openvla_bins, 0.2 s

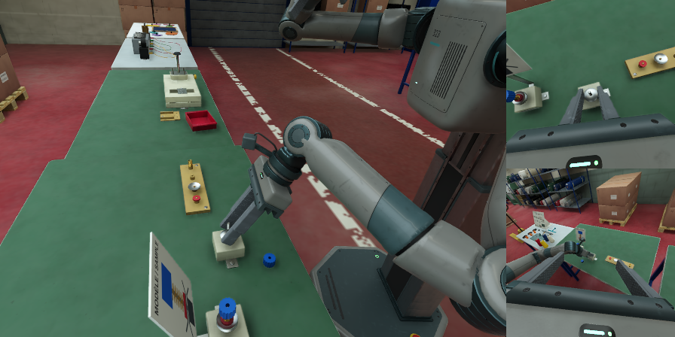R 151 -388 671, -49 81 -33, -69 -13 72, 128. L -53 134 601, -58 72 37, -15 -54 83, 33. Camera 496, 6 -84 -54

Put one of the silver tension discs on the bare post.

128 128 128 128 128 128 255 129 128 128 128 128 128 92
